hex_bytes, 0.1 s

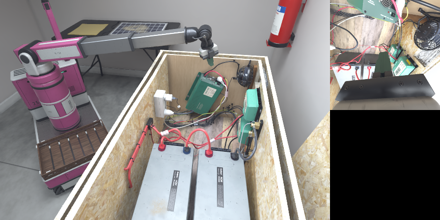R 238 598 1126, 25 97 -1, 93 -24 28, 0. Camera 1138, -3 64 77, 100 5 0

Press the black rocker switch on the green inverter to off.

7D589E8F986584C80AFF8
